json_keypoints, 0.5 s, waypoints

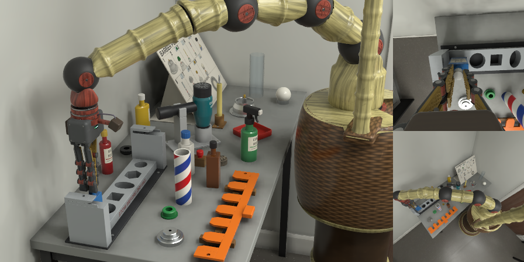R 526 659 151, 1 1 -100, 17 -98 -1, 20. Camera -294 1675 874, 42 -81 -42, -89 -45 -2
{"arm": {"points": [525.3, 657.9, 270.5, 522.5, 679.1, 150.8, 529.4, 639.6, 150.3]}}

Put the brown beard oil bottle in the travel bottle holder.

{"arm": {"points": [525.2, 657.8, 272.7, 521.4, 684.9, 153.0, 530.5, 633.4, 152.5]}}
